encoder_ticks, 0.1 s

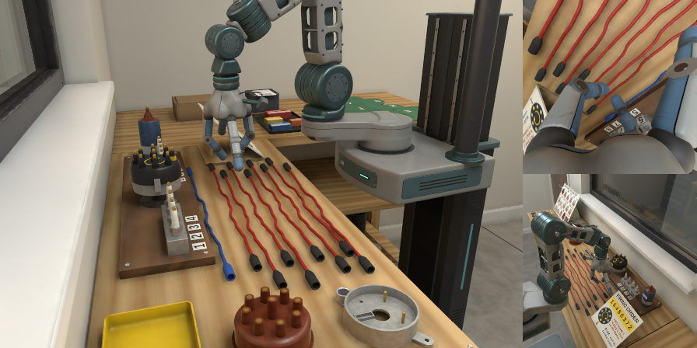R joints 21 -31 -4 130 5 54 13, 479 -31 944, -1 -5 -100, 99 -12 -1, 13, tips 0 -16 158, 124 0 138, 0 16 157, -124 0 138. Torso joints 573. Base. Camera 755 963 1283, -32 -88 -36, -94 34 -2
2284,1698,2008,3533,2101,2665,2200,13,0,-16,158,124,0,138,0,16,157,-124,0,138,573,0,0,2048

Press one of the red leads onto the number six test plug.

2290,1698,2008,3538,2101,2657,2194,13,0,-16,158,124,0,138,0,16,157,-124,0,138,573,0,0,2048
